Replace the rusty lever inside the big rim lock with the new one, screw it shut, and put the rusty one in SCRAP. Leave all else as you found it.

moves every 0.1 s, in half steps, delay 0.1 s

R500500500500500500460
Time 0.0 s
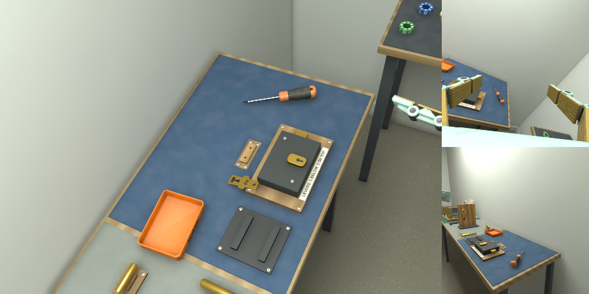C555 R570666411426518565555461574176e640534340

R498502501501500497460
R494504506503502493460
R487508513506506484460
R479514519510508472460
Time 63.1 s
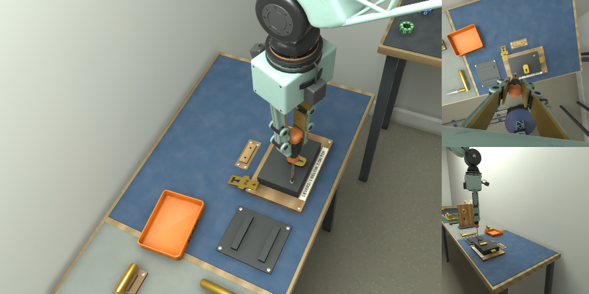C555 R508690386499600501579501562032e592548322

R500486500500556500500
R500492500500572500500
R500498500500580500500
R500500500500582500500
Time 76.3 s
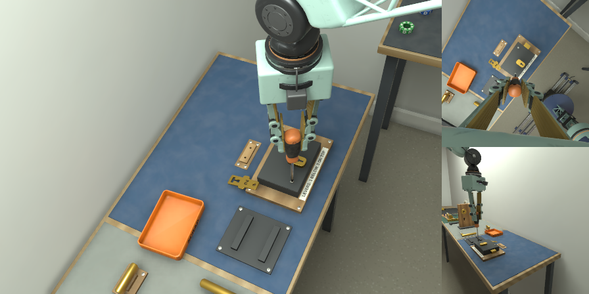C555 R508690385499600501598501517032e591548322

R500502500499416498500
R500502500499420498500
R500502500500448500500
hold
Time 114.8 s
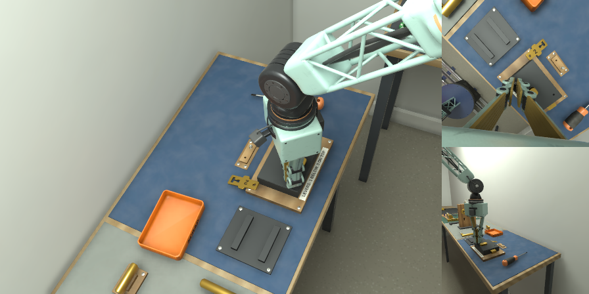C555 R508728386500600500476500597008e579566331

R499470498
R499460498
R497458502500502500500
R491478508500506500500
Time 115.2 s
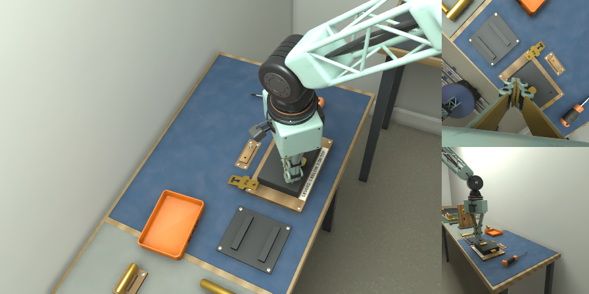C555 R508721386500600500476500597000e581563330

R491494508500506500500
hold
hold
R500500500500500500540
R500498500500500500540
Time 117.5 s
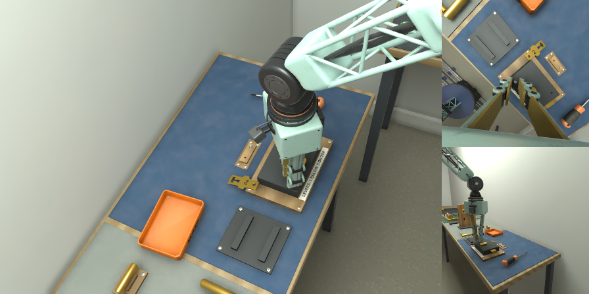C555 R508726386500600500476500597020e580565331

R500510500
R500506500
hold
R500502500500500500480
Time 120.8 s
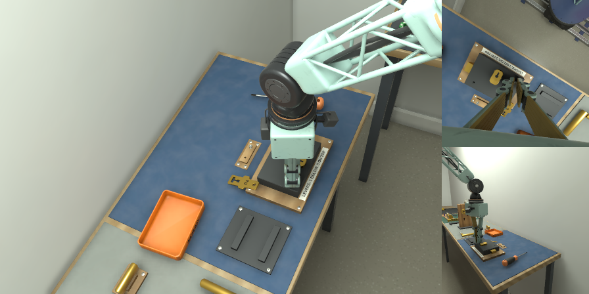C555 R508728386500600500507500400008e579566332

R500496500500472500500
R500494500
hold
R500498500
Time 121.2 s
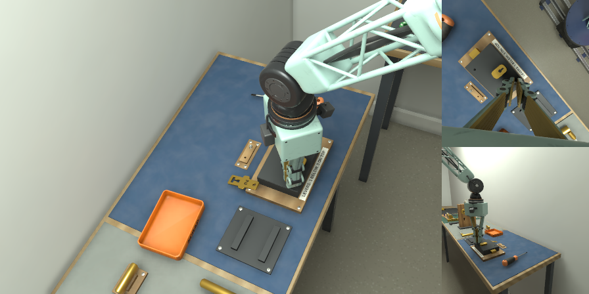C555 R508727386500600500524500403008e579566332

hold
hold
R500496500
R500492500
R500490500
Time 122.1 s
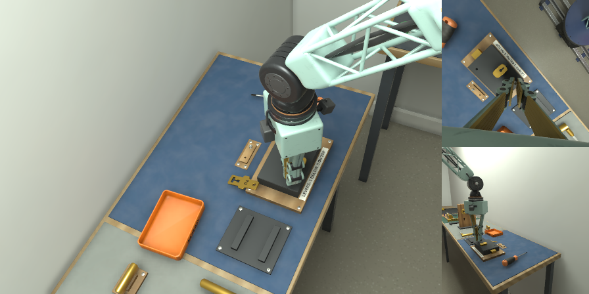C555 R508723386500600500524500403008e581564331

R500490500500506500500
R500496500500534500500
R500498500500564500500
R500500500499580498500
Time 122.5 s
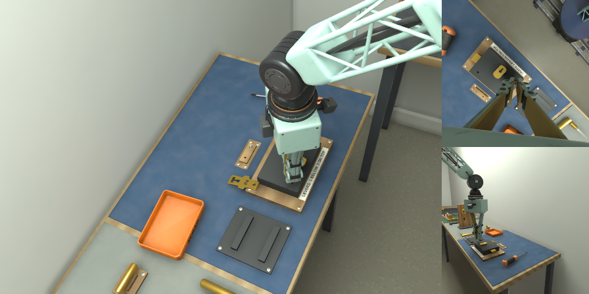C555 R508722386500600500501500400008e581563330

R500500500499582498500
R500500500500582500500
R502502499500582500500
R502500499500582500500
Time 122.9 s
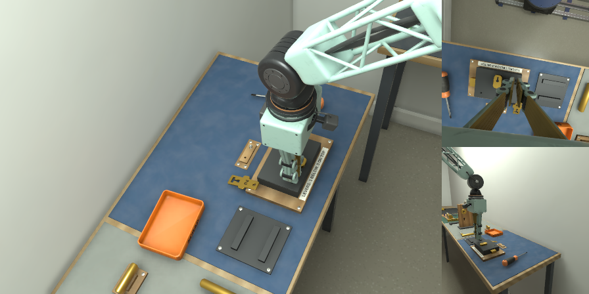C555 R508722386500600500445500417008e581563330

R500500500500582500500
R500500500500584500500
R500500500500584500500
R500500500500582500500
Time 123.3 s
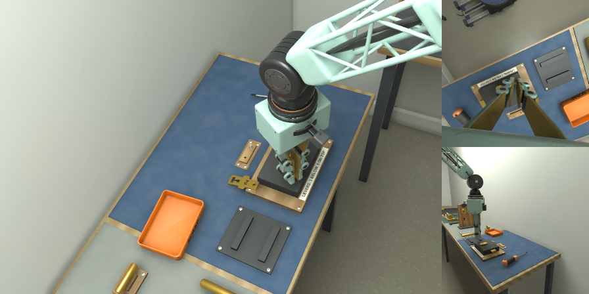C555 R508722386500600500407500463008e581563330

R500500500500582500500
R498500501500582500500
R498500501500584500500
R500500500500584500500
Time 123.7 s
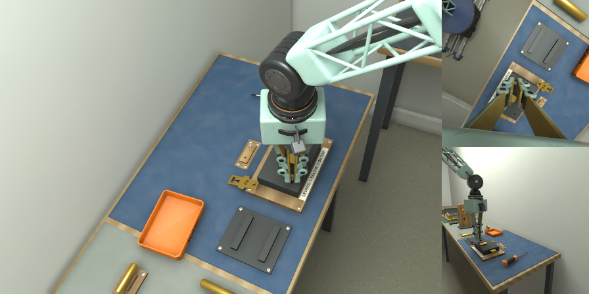C555 R508722386500600500402500521008e581563330

R502500499500584500500
R500500500500582500500
R498500501500578500500
R497500502500552500500
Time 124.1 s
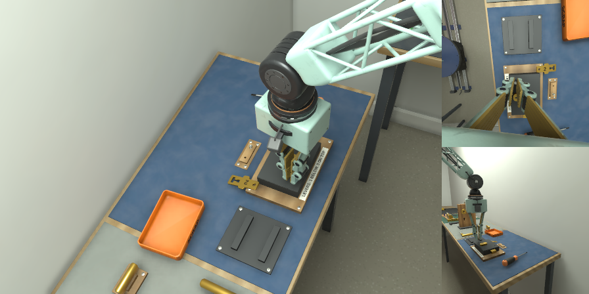C555 R508722386500600500431500572008e581563330

R493500504500526500500
R486502512500518500500
R479504519500522500500
R472506526500530500500
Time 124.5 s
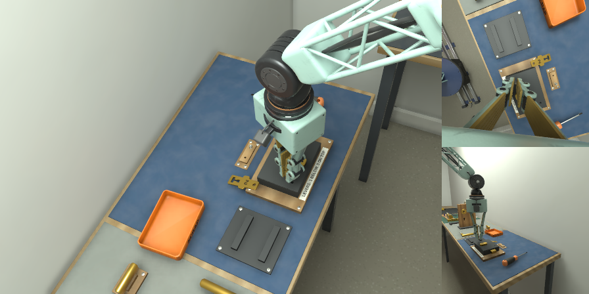C555 R505723388500600500445500584008e579566331

R468504531500536500500
R463504534501538502500
R461506535501540502500
R463504534501540502500
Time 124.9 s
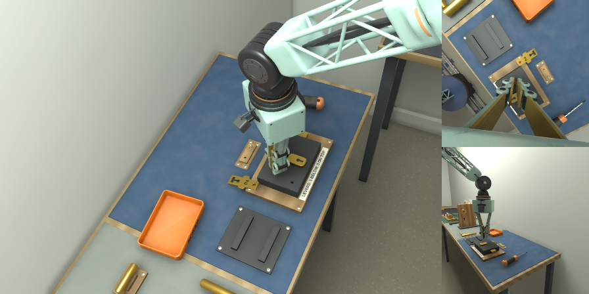C555 R498723395501600499470501595008e575574335

R463506534501540502500
R462506532504540502500
R462506532504540502500
R460506534503540501500
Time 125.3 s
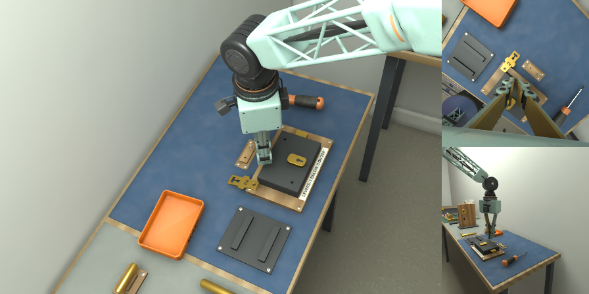C555 R490724402501600500499500600008e571582339

R463506534501540502500
R464508533501538502500
R469510530502534503500
R472516523502528503500
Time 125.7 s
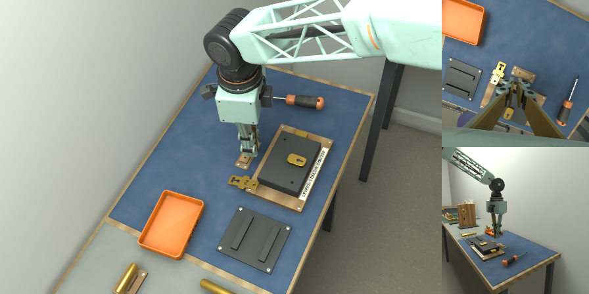C555 R483726409501600499526500597008e567592343

R480522518501520502500
R489524509501512502500
R494528506
R498526501
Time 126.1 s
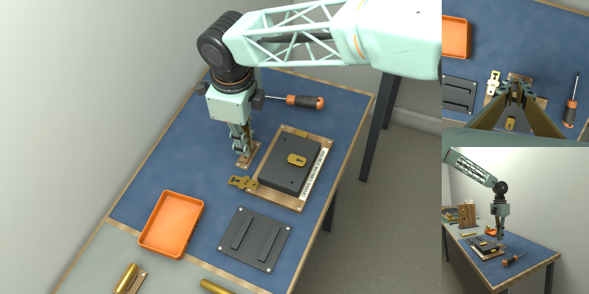C555 R480730411500600499536500593008e565598345

R500522500
R502516499
R500508500
R500506500500502500500
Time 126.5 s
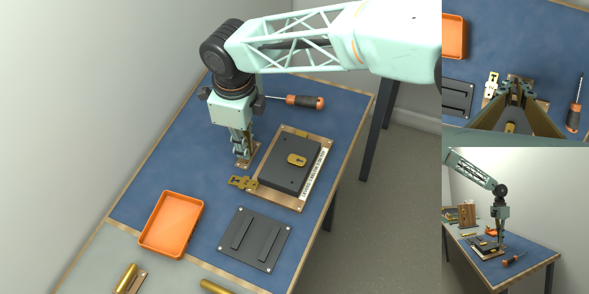C555 R480734411500600500536500593008e565600345

R500502500
hold
hold
hold
R500502500
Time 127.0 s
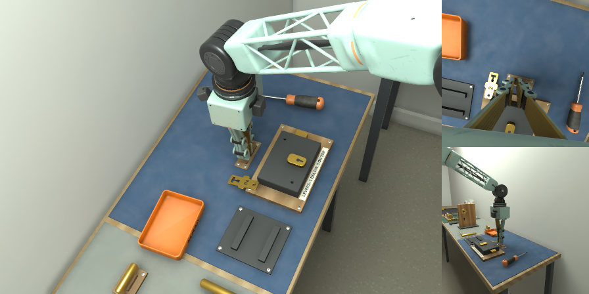C555 R480734411500600500537500593008e565600345

R500504500
R500508500
R500510500
R500510500
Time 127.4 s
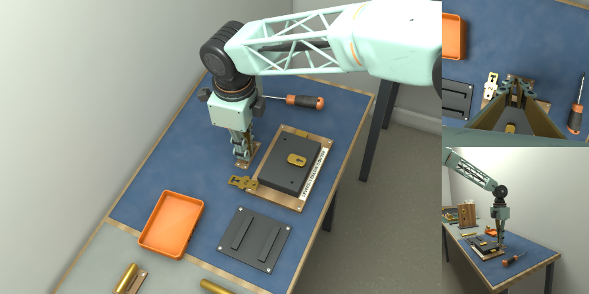C555 R480736411500600500537500593008e564601346

R500506500
hold
hold
R500500500500500500512
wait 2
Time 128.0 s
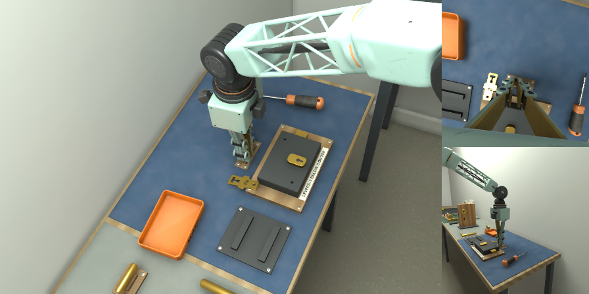C555 R480736411500600500537500593008e564601346

hold
hold
hold
R500498500
R500490500
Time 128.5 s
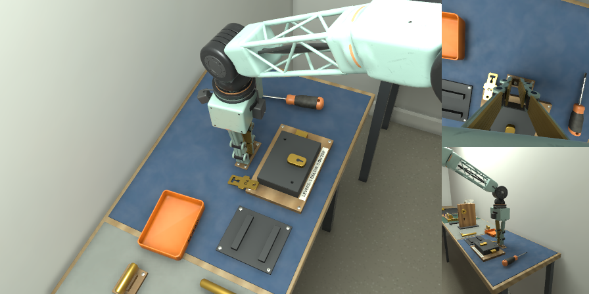C555 R480736411500600500537500593020e564601346

R502480499501500502500
R503470498502500503500
R511464495503500508526
R519464492507502514500
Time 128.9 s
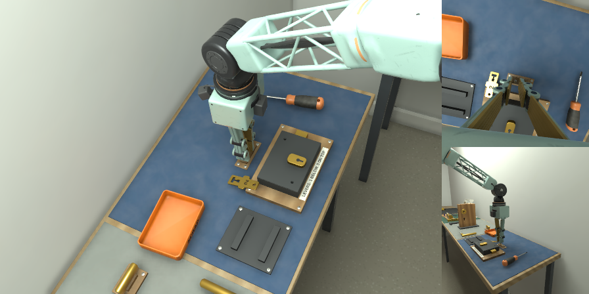C555 R481731411497600501537500593021e567595344

R531468489510502522500
R537476487511502528500
R543484486512504533500
R544486483513504534500
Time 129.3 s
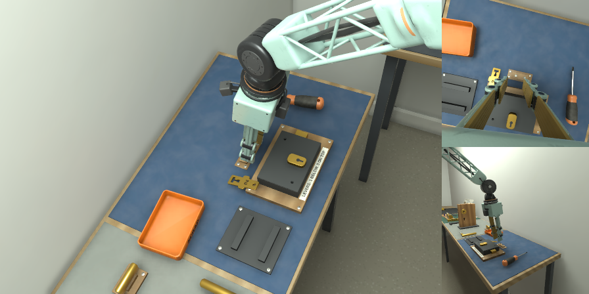C555 R488726408479597510539499592046e579573339

R541488482514504532500
R534492490511502524500
R524494493507502517500
R517496493503500512500
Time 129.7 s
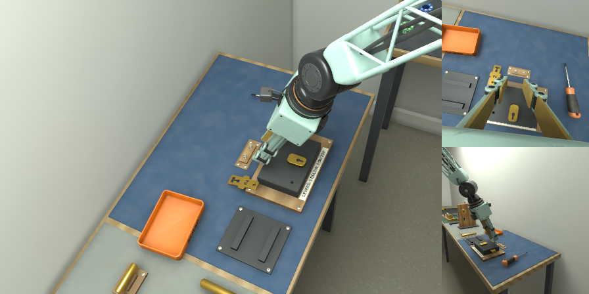C555 R495724405461590520541498591046e588561336

R513496494501500509500
R511498495501500509500
R509498496502500506500
R509500496502500506500
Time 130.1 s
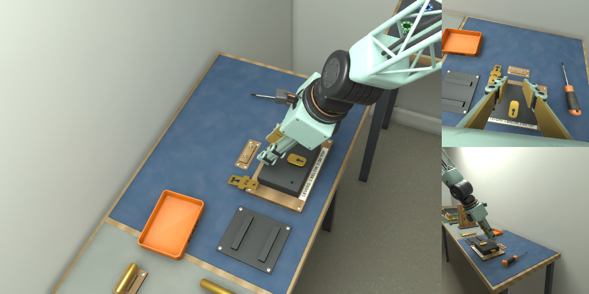C555 R498724404455587521541499591046e591559336

R509500496502502506500
R509500496502502506500
R508496497503500505500
R508498497503500505500
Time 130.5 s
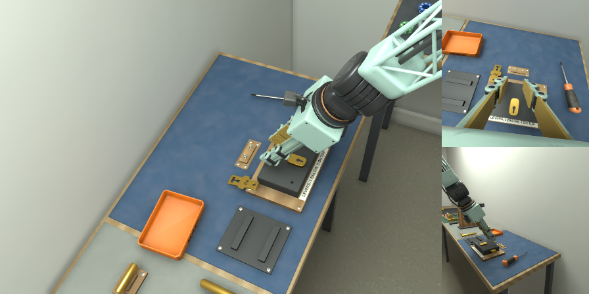C555 R499723404452585523542499591046e592557336

R509500496503500508500
R511500495503500508500
R512498497503500508500
R511498495504502509500
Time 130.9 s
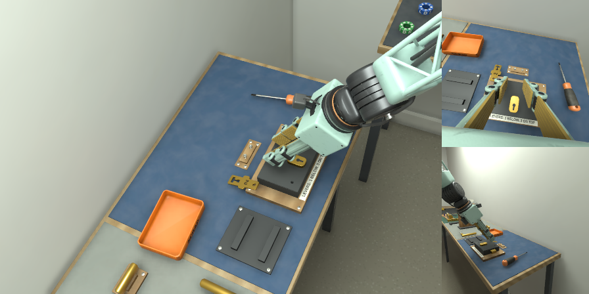C555 R502723403448581525542499591046e594556336

R514498496505502511500
R519496492507502514500
R525494491509502521500
R533494488509502525500
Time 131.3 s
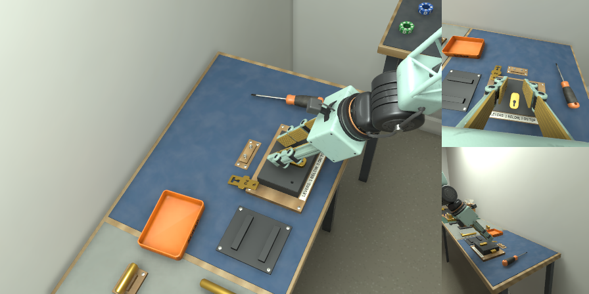C555 R505722401440574530544499590046e596555337

R535492491510502527500
R534492490510502527500
R525494491509502521500
R517498493507500514500
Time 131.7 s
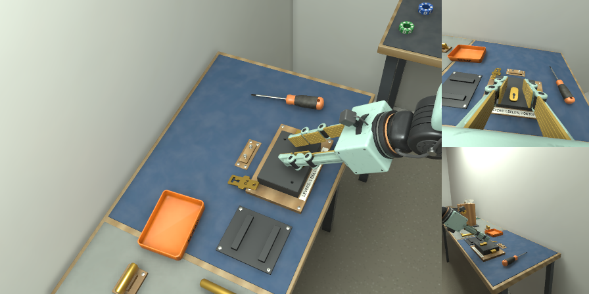C555 R512720399430561537546500589046e598557341

R508498497503500508500
hold
hold
hold
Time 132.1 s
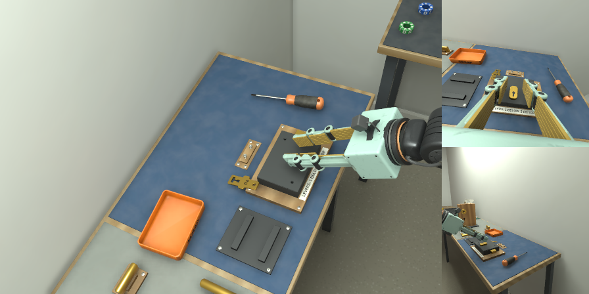C555 R513720399428558538546500589046e598558342

hold
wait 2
R498508501
R497516502
R494526502
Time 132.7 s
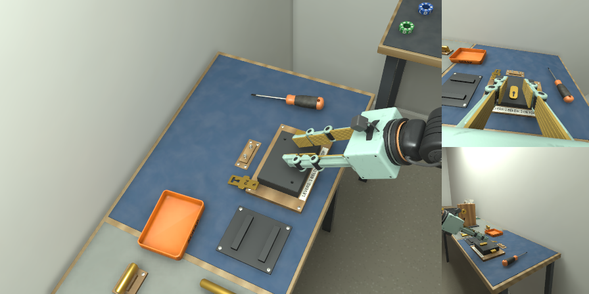C555 R513722399428558537546500589046e597559343

R494528502
R496524501
R498516501
hold
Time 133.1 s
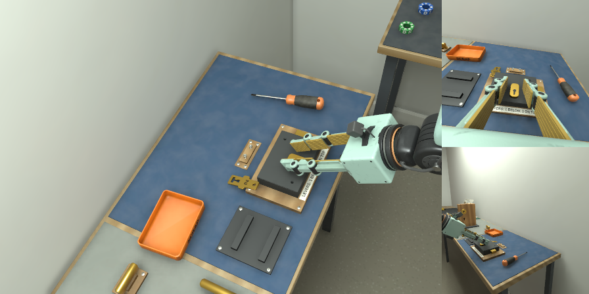C555 R512726399427558537546500589046e594563345

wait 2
R502500499500500500460
R500502500500500500460
R500500500500500500460
hold
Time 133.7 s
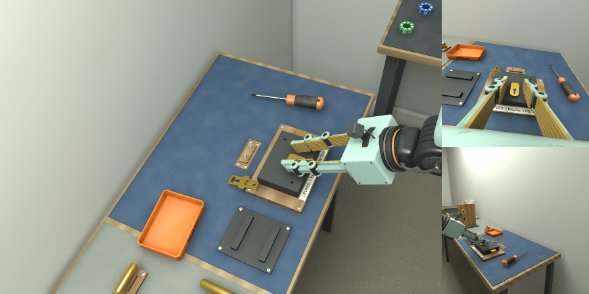C555 R512727399427558537546500589046e594564346

hold
hold
R500500500500500500465
hold
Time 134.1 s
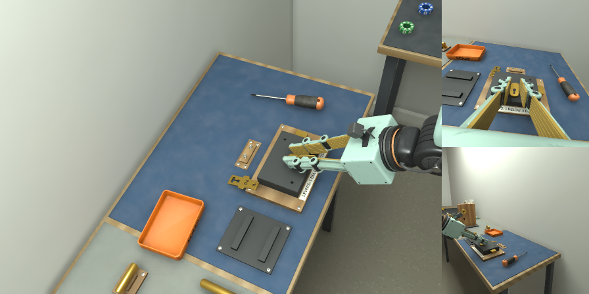C555 R512727399427558537546500589026e594564345

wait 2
R500498500
R500494500
R500486500
R500478500
R500472500
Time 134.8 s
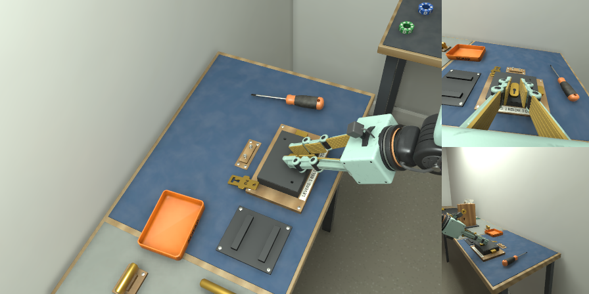C555 R512725399428558537546500589025e595562344

R500468500
R494470506
R485478514501500502500
R468492531
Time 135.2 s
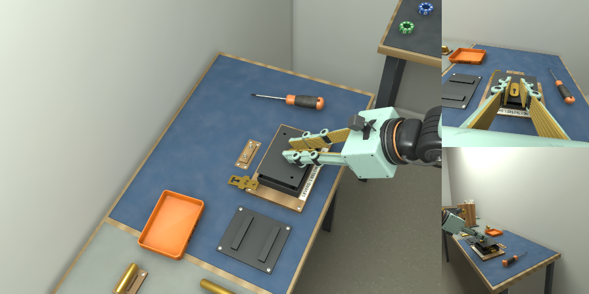C555 R511720400428558537546500589025e597558342

R451502546
R435512562501500502500
R425520571
R419522577
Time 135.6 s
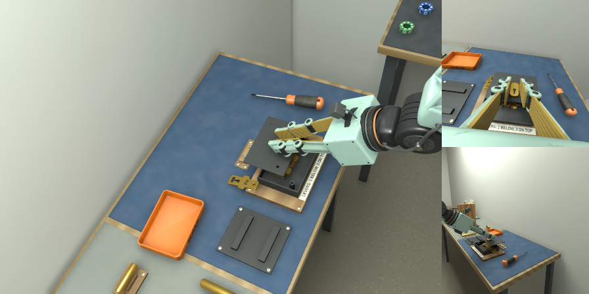C555 R500721411427558537545500589025e593565346

R419524577
R422522575
R425520571
R437522561
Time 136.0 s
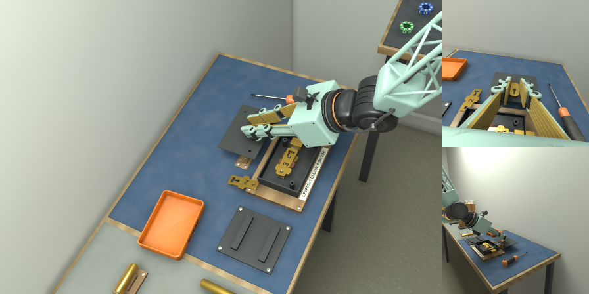C555 R484727427428559536545500589025e587578352

R453524545
R472524526
R486526512
R498524504
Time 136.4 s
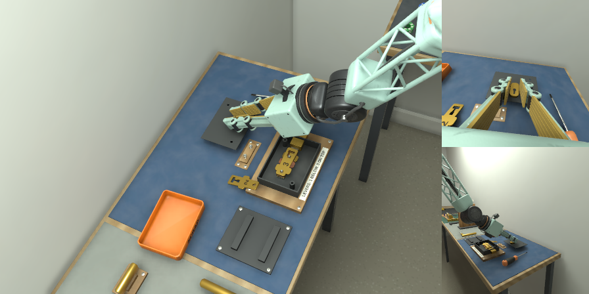C555 R475732435427558537545500589025e583586356

R501520502
R502514499
R502506499
R502502499
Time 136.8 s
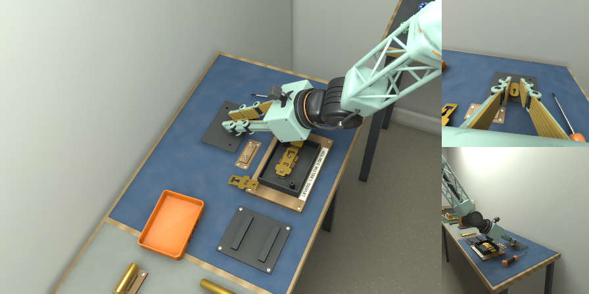C555 R475736435427557538546500589025e582589357

hold
hold
R500502500500500500518
hold
hold
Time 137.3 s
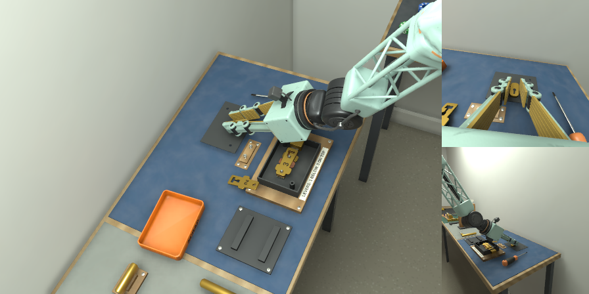C555 R475736435427557538546500589028e582589357

hold
hold
hold
R500496500
R500488500
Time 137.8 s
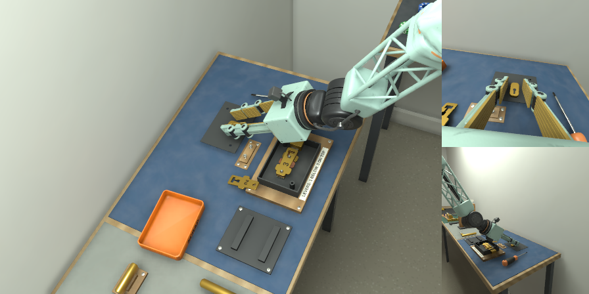C555 R475736435427557538546500589044e582589357

R502476499499498498500
R504464495501496497500
R506460491503490493506
R511466483504484488500
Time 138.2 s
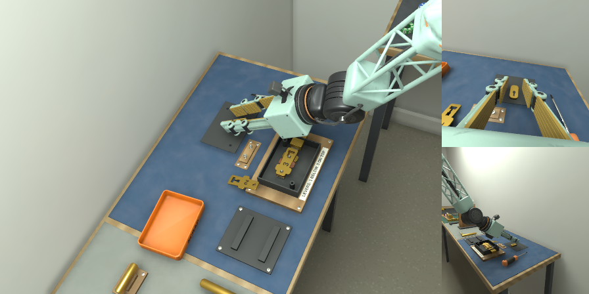C555 R475730434427558536543498590045e584584355

R515478478505476482500
R518486473506472480500
R520494472506470480500
R519498471506470480500
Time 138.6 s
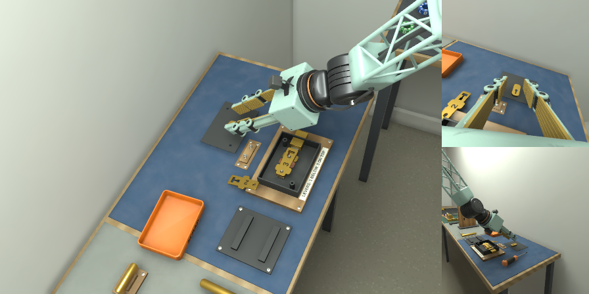C555 R479727430430566526526489596050e588578354

R519496471504470481500
R519496471503472479500
R520498472505472478500
R520496472506472480500
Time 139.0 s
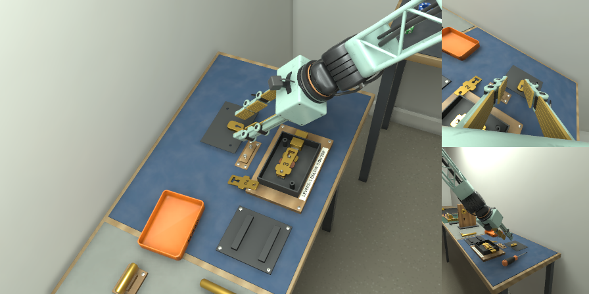C555 R483726424436575515504483599050e591574353

R518496473506470480500
R519496471505470478500
R522496469506468477500
R521496467506468477500
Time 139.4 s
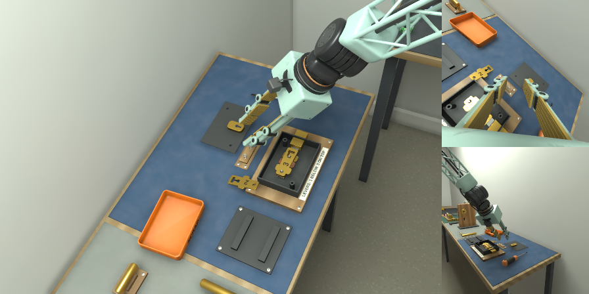C555 R487724418445583507481480596050e591571351

R522496469505466475500
R521496467507466474500
R524494467507466474500
R523494466507468474500
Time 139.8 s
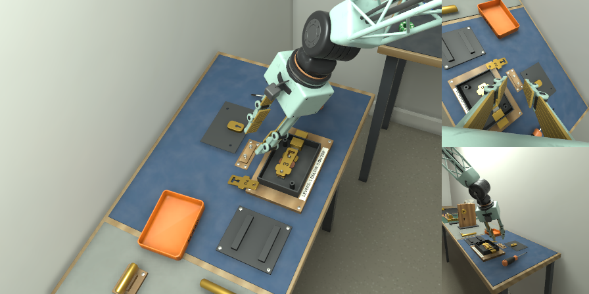C555 R492723411458591500455480587050e590570347

R522496469507468474500
R521496467507466474500
R524494467507466474500
R522494469507468474500
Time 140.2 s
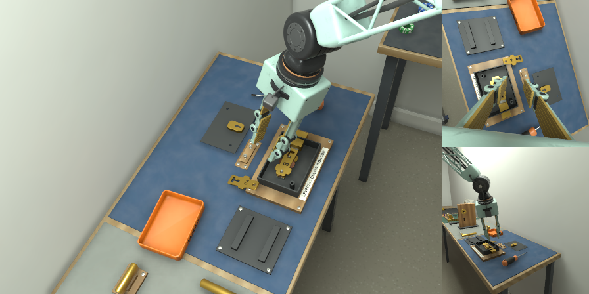C555 R496722405475597497434485573050e586569343

R521496467507468474500
R520498465505468475500
R521500467506468477500
R519506471506472480500
